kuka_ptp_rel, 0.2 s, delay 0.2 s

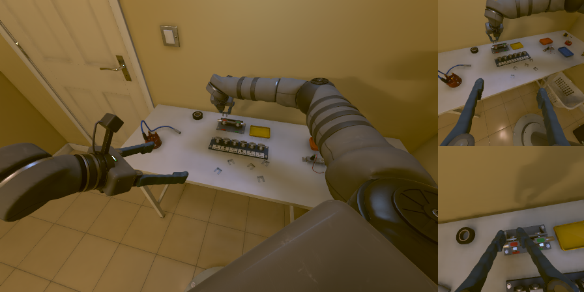R joints 83 43 -96 74 -152 85 -121, 727 -414 106, 43 -38 -82, -67 -75 0, 26. L joints 80 42 -76 141 -137 69 14, 395 -39 275, 33 -70 -64, -93 -35 -9, 124. Camera 90 -38 626, 60 -32 -73, -47 -88 0

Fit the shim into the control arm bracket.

R: PTP_REL {A1 0.35, A2 -0.03, A3 -0.61, A4 0.00, A5 0.40, A6 -0.28, A7 0.29}
R: GRIP(0.0)
